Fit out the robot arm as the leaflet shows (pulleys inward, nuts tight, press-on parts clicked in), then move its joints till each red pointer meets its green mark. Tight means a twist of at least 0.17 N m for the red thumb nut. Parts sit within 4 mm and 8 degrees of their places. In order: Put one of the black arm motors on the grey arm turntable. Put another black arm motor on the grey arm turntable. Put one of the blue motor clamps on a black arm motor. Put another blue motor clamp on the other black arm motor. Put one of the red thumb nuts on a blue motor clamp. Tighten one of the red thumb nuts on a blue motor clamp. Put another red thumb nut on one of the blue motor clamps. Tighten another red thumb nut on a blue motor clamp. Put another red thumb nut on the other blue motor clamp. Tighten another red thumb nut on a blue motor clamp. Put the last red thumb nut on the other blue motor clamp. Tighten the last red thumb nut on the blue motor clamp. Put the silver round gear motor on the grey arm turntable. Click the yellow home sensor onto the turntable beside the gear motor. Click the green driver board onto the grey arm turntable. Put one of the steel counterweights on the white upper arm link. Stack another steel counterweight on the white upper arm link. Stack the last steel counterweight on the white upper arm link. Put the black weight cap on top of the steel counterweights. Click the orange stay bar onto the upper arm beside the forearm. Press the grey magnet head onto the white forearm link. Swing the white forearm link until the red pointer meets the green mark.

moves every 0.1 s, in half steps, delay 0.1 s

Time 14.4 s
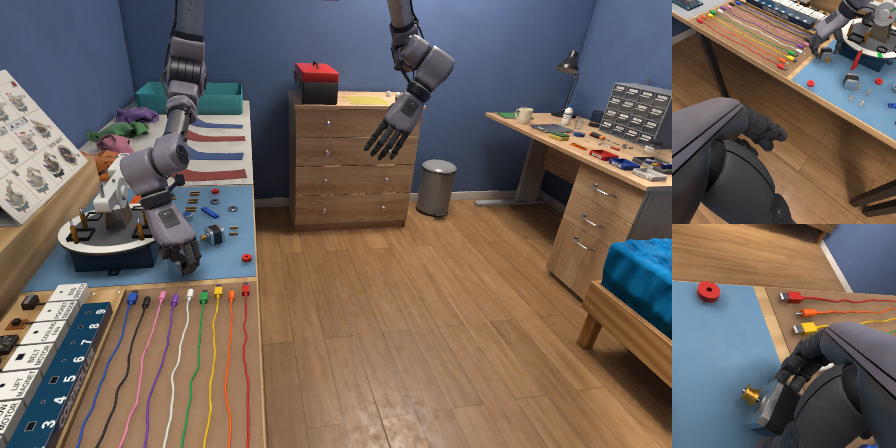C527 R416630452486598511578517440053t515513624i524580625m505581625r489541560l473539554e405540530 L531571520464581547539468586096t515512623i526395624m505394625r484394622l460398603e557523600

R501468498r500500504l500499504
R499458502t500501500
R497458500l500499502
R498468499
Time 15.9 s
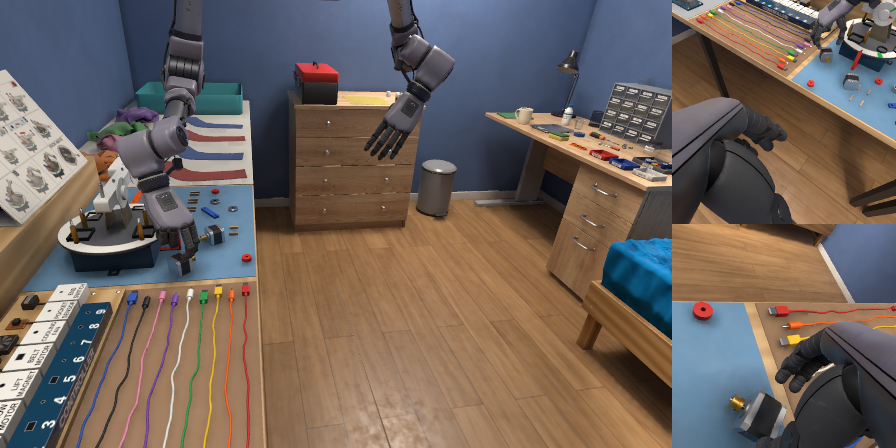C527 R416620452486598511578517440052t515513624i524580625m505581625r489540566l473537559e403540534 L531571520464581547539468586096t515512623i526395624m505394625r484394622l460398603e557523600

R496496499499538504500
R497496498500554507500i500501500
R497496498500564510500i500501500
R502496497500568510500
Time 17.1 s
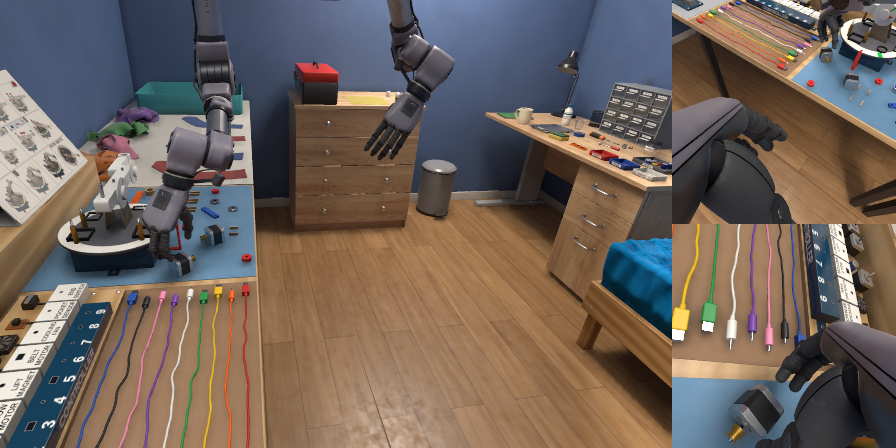C527 R416619451499595530456526414055t515512624i524582625m505582625r489540566l473537559e423541536 L531571520464581547539468586096t515512623i526395624m505394625r484394622l460398603e557523600

R500504500505534504500
R500502500503518502500
hold
R500500500
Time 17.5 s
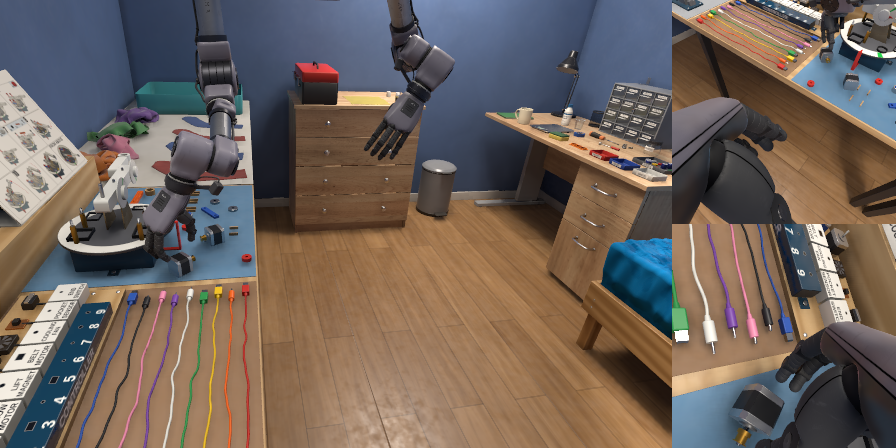C527 R416619451504595532437527427055t515512624i524582625m505582625r489540566l473537559e425541531 L531571520464581547539468586096t515512623i526395624m505394625r484394622l460398603e557523600

hold
R500504500
R500518500500498500500
R499532502498496499500
R499536502498496499500
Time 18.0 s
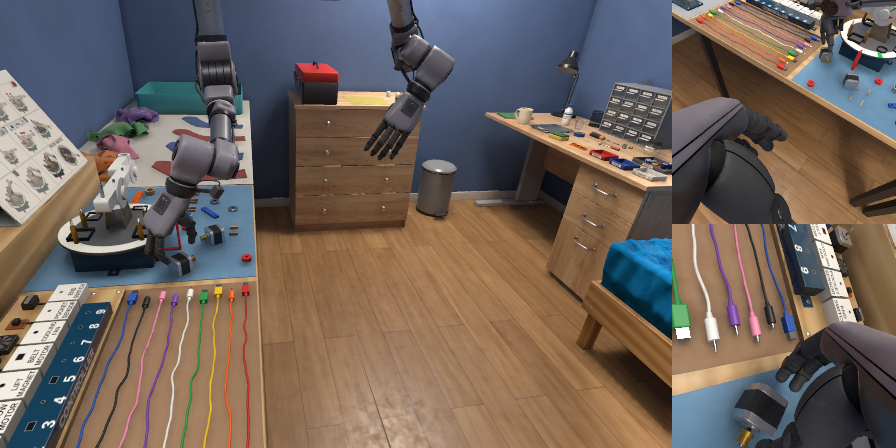C527 R416621451503595532438527427055t515512624i524582625m505582625r489540566l473537559e425541530 L531571520464581547539468586096t515512623i526395624m505394625r484394622l460398603e557523600

R499534502
R500528500
R500520500
hold
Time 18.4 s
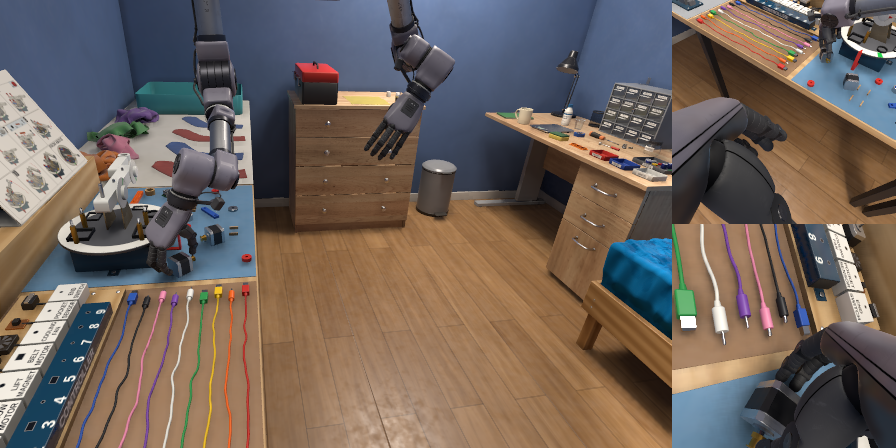C527 R416629451503595532439527426055t515512624i524582625m505582625r489540566l473537559e425541528 L531571520464581547539468586096t515512623i526395624m505394625r484394622l460398603e557523600

hold
R500500500
Rt500504500i500497500m500497500
Rt500505500i500495500m500495500
Rt500505500
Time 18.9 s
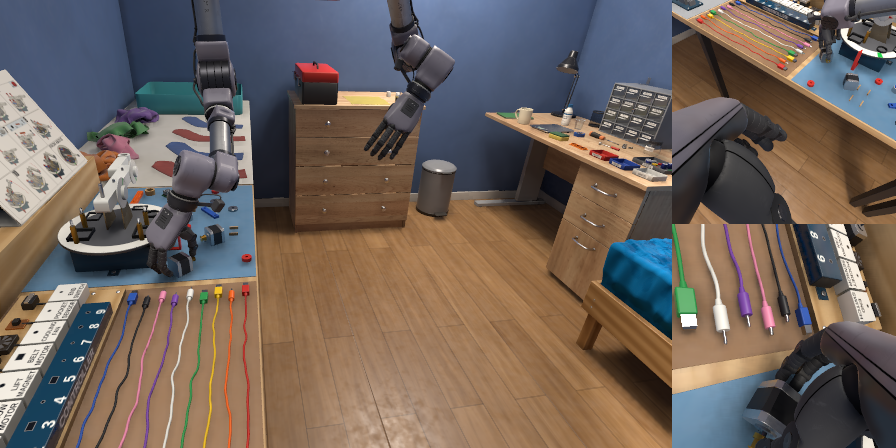C527 R416630451503595532439527425052t515513624i524580625m505580625r489540566l473537559e425541528 L531571520464581547539468586096t515512623i526395624m505394625r484394622l460398603e557523600

Rt500504500i500495500m500495500
Rt500504500i500495500m500495500
Rt500504500i500495500m500495500
Rt500504500i500495500m500495500
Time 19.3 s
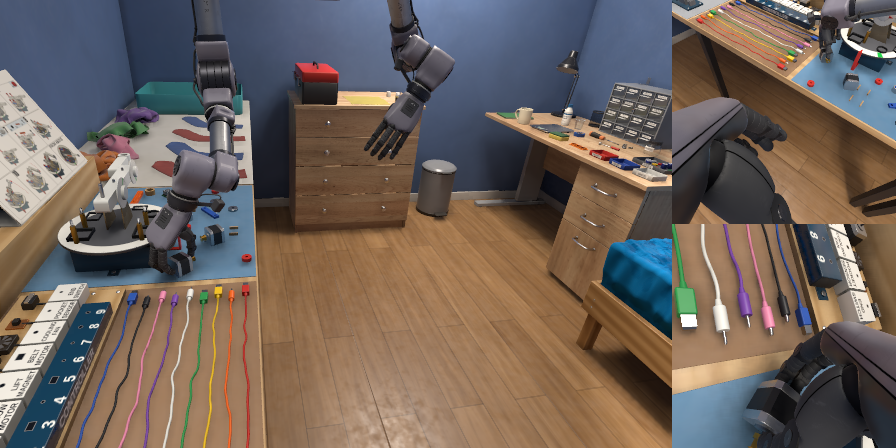C527 R416630451503595532439527425041t515518624i523574625m505574625r489540566l473537559e425541528 L531571520464581547539468586096t515512623i526395624m505394625r484394622l460398603e557523600

Rt500504500i500498500m500500501
Rt501500500m500499500
Rt501510498i500495499m500495498r500500499l500500499
Rt502521495i499489497m500489496r500500497l500500498
Rt502529492i499485496m500486495l500500497
Rr500500497
Rt503528492i499485497m500486496r500500497l500500498
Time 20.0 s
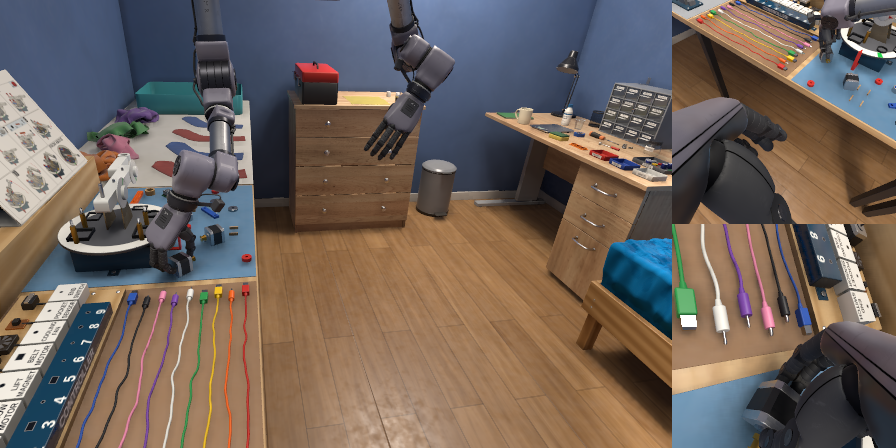C527 R416630451503595532439527425035t515521624i523571625m505571625r489540563l473537557e425541527 L531571520464581547539468586096t515512623i526395624m505394625r484394622l460398603e557523600

Rl500500498
Rr500500497l500500498
hold
Rr500501497l500501498
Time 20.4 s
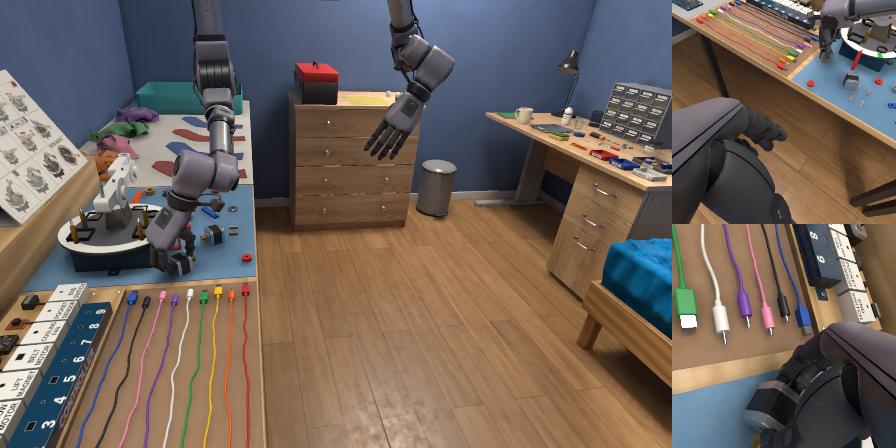C527 R416630451503595532439527425035t514521624i523571625m505571625r489540559l473537555e425541527 L531571520464581547539468586096t515512623i526395624m505394625r484394622l460398603e557523600

R502498501
R502478501
R500454500500496500500m500486495r500501499l500501498
R496440505502486501500
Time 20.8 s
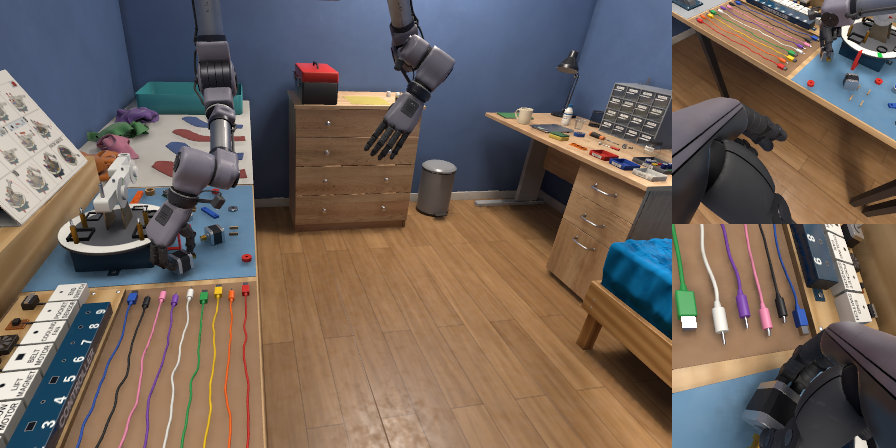C527 R416626451503595532439527425035t514521624i523571626m505571625r488541557l473538553e425541529 L531571521464581547539468586096t515512623i526395624m505394625r484394622l460398603e557523600

R493436512503472502500
R490440520503454502500r500501499l500501499
R485446521503440502500
R482452521502434501500
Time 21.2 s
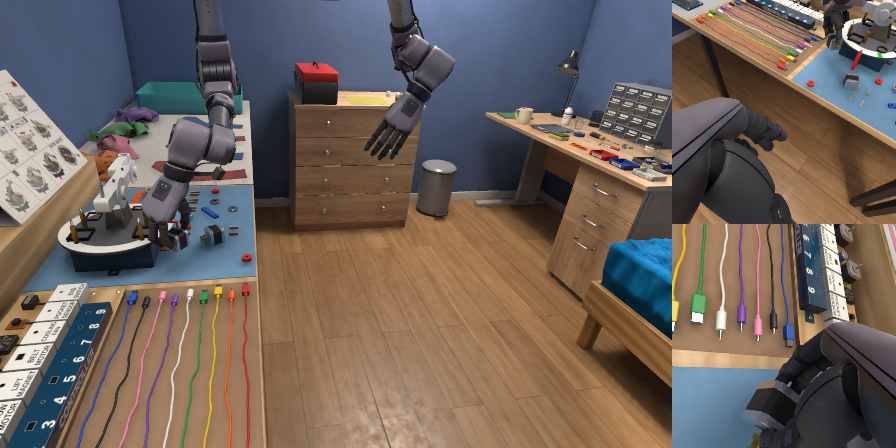C527 R414613455493594532461527412035t514521624i523571626m505571625r488542556l472539551e423541538 L532571520464581547539468586096t515512623i526395624m505394625r484394622l460398603e557523600

R481456519502432501500
R482462517502432501500
R482466517502432501500
R480468517502432501500
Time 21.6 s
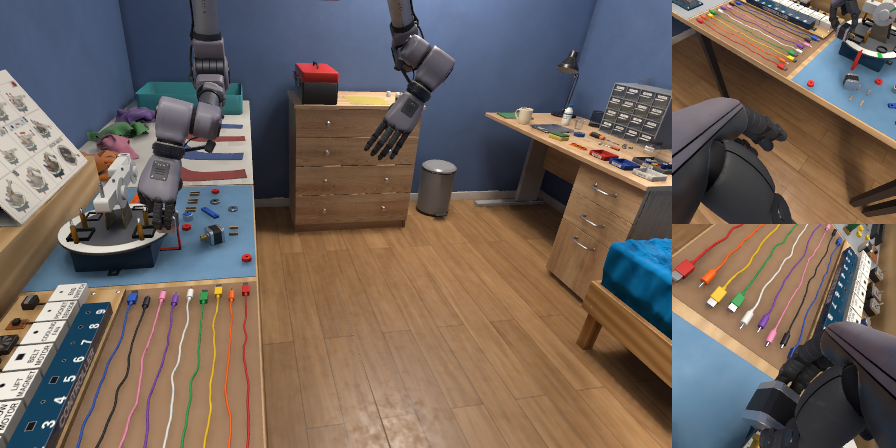C527 R409604458476594525510528404035t514521624i523571626m505571625r488542556l472540551e416540548 L532571520464581547539468586096t515512623i526395624m505394625r484394622l460398603e557523600

R481472516502434501500
R484474515500432500500
R482478517501432498500
R481482516501432498500
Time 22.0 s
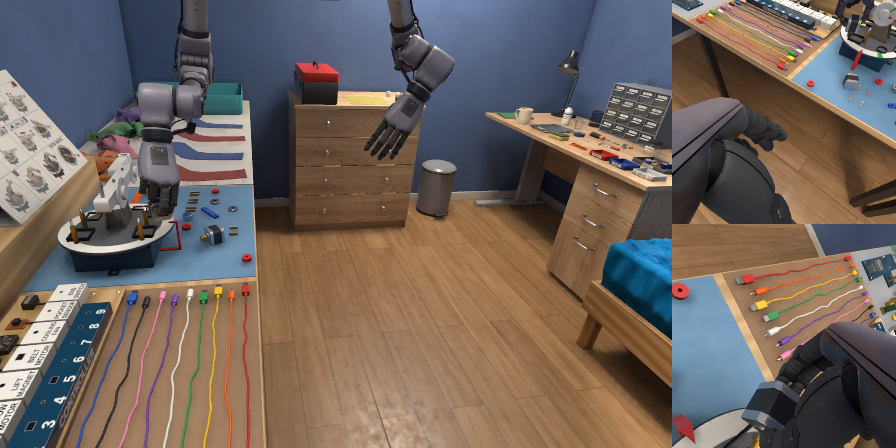C527 R405598462466594509555528422035t514521624i523571626m505571625r488542556l472540551e404538554 L532571520464581547539468586096t515512623i526395624m505394625r484394622l460398603e557523600

R479484512501432498500
R477488511502432497500
R474492508504434498500
R469496505504434498500
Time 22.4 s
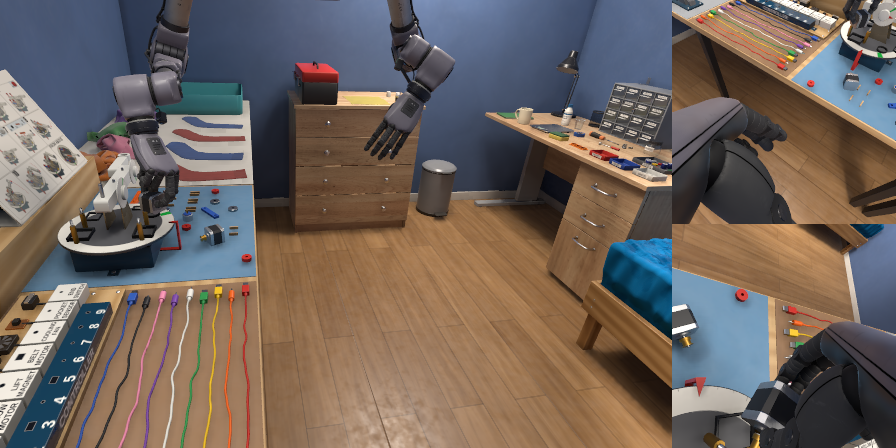C527 R401595464466594492588528460035t515521624i523571626m505571625r488542556l472540551e386533554 L531571520464581547539468586096t515512623i526395624m505394625r484394622l460398603e557523600

R468502503504434498500
R466510502504440498500
R472520501504450498500
R483532500504472498500
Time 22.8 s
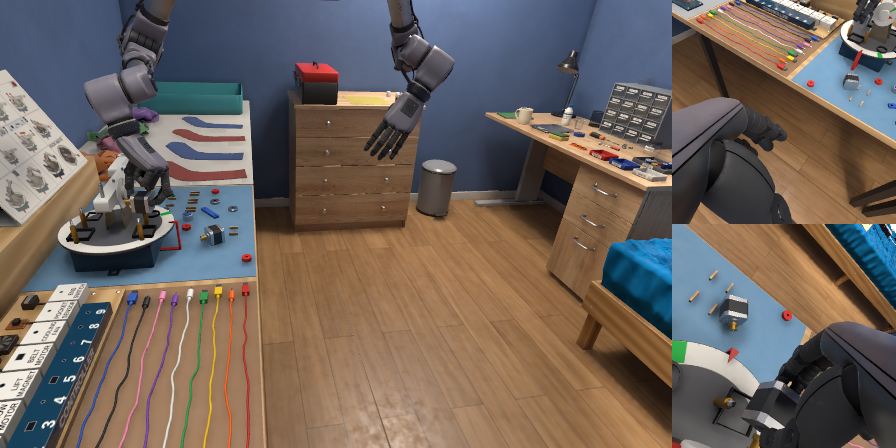C527 R395597464474594479596527506035t514521624i523571626m505571625r488542556l472540551e371526548 L531571520464581547539468586096t515512623i526395624m505394625r484394622l460398603e557523600

R494544501503490500500
R500544500
R500536500
R498518499
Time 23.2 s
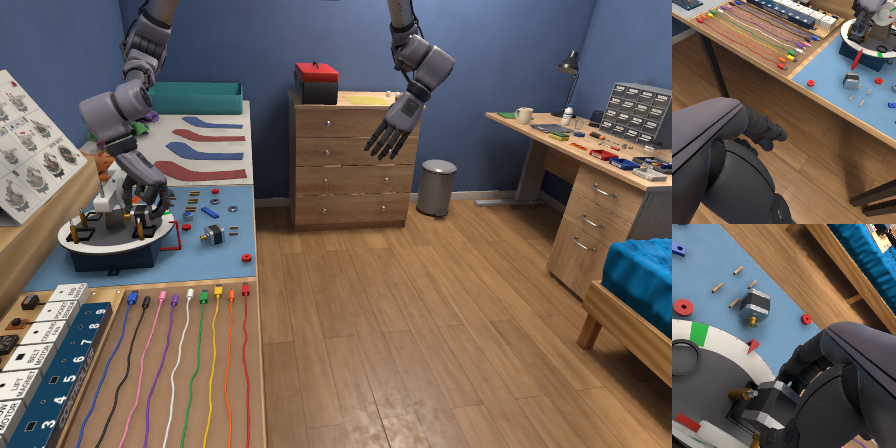C527 R393606464477595479595526514035t514521624i523571626m505571625r488542556l472540551e374529544 L532571521464581547539468586096t515512623i526395624m505394625r484394622l460398603e557523600

hold
R500500500
hold
hold
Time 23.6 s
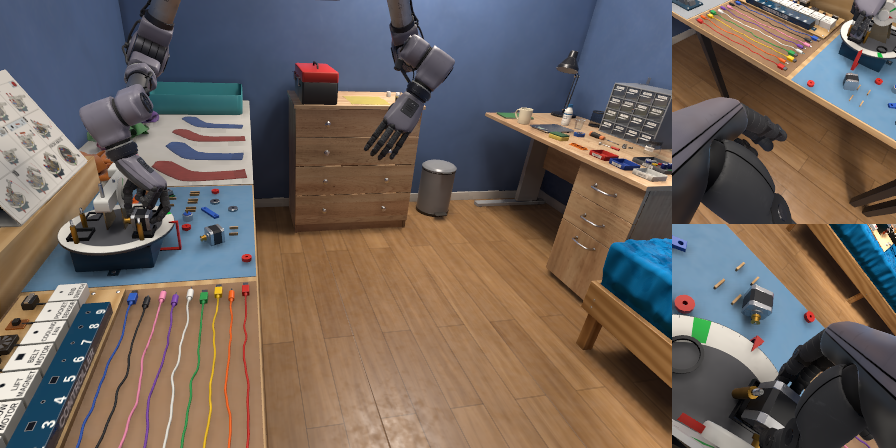C527 R393608464477595479595527514035t514521624i523571626m505571625r488542556l472540551e376530544 L531571520464581547539468586096t515512623i526395624m505394625r484394622l460398603e557523600

R500500500
R499504502
R500508500501500498500
R500508500
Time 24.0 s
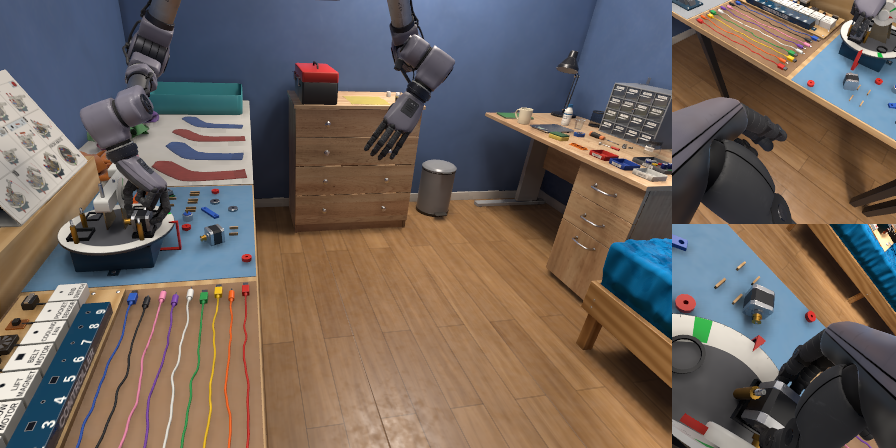C527 R393609464477595479595527514035t515521624i523571626m505571625r488542556l472540551e376530544 L531571520464581547539468586096t515512623i526395624m505394625r484394622l460398603e557523600

R500506497
R500506500
R500508500
R500508500
